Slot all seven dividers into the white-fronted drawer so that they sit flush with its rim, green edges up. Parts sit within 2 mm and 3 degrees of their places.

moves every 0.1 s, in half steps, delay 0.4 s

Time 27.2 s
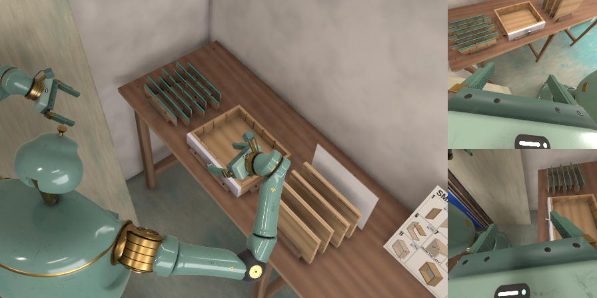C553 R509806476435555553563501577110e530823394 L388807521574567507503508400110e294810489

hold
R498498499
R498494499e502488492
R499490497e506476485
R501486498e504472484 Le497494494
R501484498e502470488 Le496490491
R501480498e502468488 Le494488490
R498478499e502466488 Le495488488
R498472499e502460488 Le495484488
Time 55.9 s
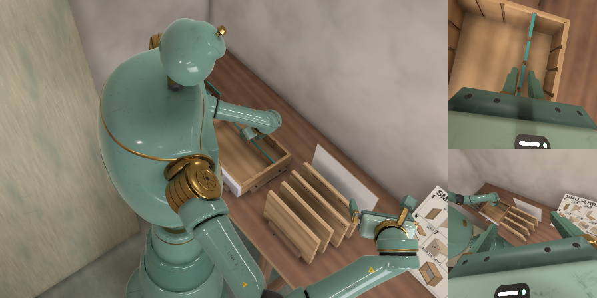C553 R601750402513555583599501484110e532753337 L532877557466585541579502561022e480813541

L444490574505498503500
L438496582506498506500
L437496584506500506500e454474561
L437496584506500506500
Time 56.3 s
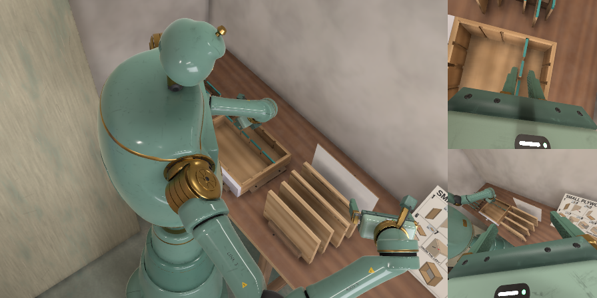C553 R601750401513555583599501484110e532753337 L524870567464583542579502561022e472813544

L440498583504500505500
L439498585504500505500
L438496582507500504500
L438498582507500504500
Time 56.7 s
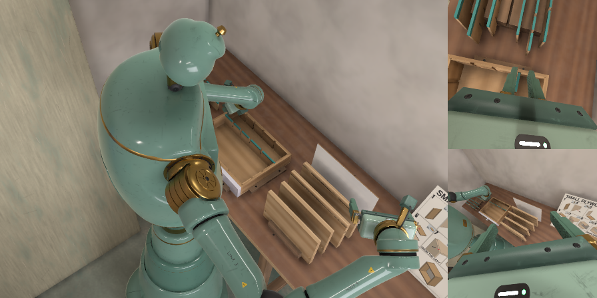C553 R601750402513555583599501484110e532753337 L510869586461580546578503562022e461808557

L437502584504500505500
L441506581504500505500
L448508572505500503500
L455510560503500502500
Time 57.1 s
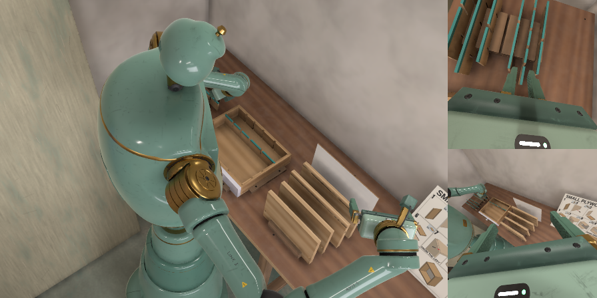C553 R601750402513555583599501484110e532753337 L496869605458577549578503563022e453799568

L466508545
L477506528502500501500
L488504516
hold
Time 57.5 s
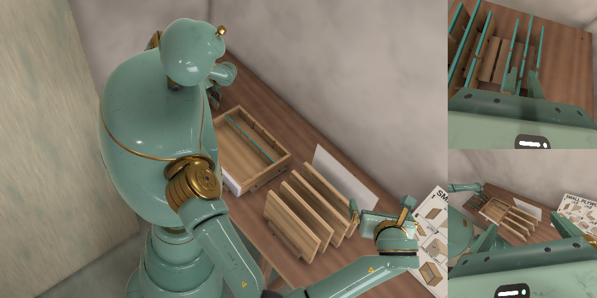C553 R601750402513555583599501484110e532753337 L484871621456574551578503563022e449792575

hold
L501500498
L501512498
L502524497
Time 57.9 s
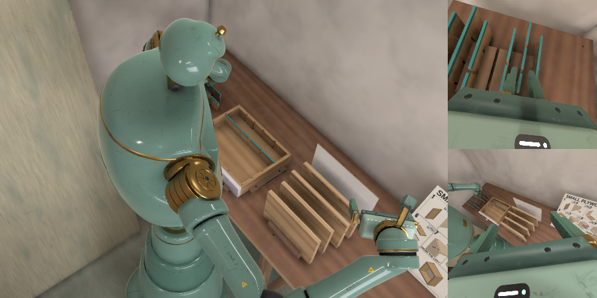C553 R601750402513555583599501484110e532753337 L481872625456573552578503563022e449791576

L502534497
L501538498
L500536500
L500526500
L500516500
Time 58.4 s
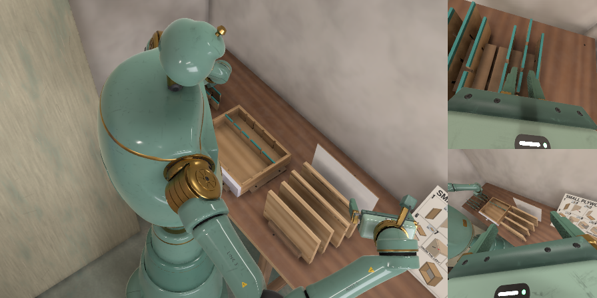C553 R601750402513555583599501484110e532753337 L482875625455573552578503563022e452793574

L498508499
hold
hold
L500498500500500500478
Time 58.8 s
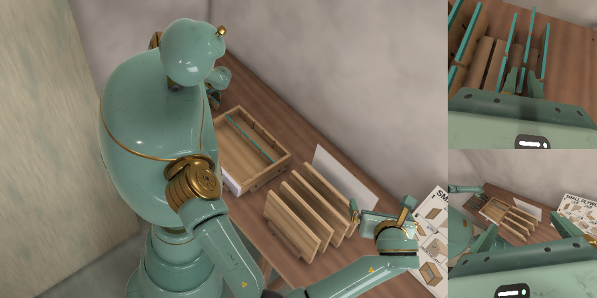C553 R601750402513555583599501484110e532753337 L482882624455573552578503563022e455796572

hold
hold
L499500502
hold
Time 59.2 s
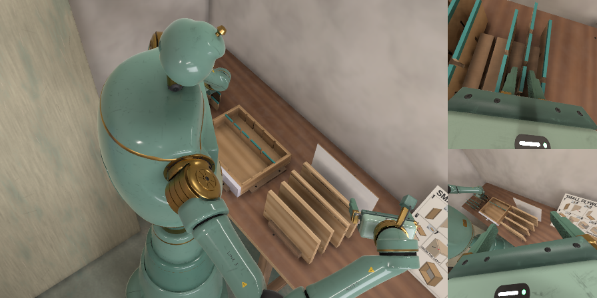C553 R601750402513555583599501484110e532753337 L482883624456573552578503563020e456796572

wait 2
L500488500
L500474500
L499456497
L499444497
L500438500500500500500
